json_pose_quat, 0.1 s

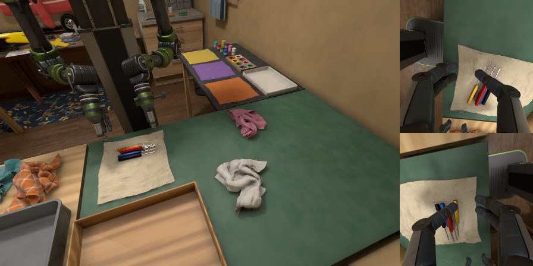R 348 -94 86, 0 0 -100, -100 7 0, 31, tips 0 -25 146, 12 24 147, -12 24 146. L 348 100 86, 0 0 -100, 100 7 0, 32, tips 0 25 146, 12 -24 147, -12 -24 146. Base. Camera 993 122 600, -69 21 -70, 32 95 -4
{"right": {"position": [0.348, -0.094, 0.086], "rotation": [0.001, 0.683, -0.731, 0.001], "gripper": 0.031, "thumb": [0.000, -0.025, 0.146], "index": [0.012, 0.024, 0.147], "middle": [-0.012, 0.024, 0.146]}, "left": {"position": [0.348, 0.100, 0.086], "rotation": [0.000, -0.681, -0.732, 0.002], "gripper": 0.032, "thumb": [0.000, 0.025, 0.146], "index": [0.012, -0.024, 0.147], "middle": [-0.012, -0.024, 0.146]}, "base": [0.000, 0.000, 0.000]}

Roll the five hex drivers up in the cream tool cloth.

{"right": {"position": [0.348, -0.097, 0.086], "rotation": [0.000, 0.683, -0.731, 0.000], "gripper": 0.032}, "left": {"position": [0.347, 0.097, 0.087], "rotation": [0.001, -0.681, -0.732, 0.001]}, "base": [0.000, -0.001, 0.000]}
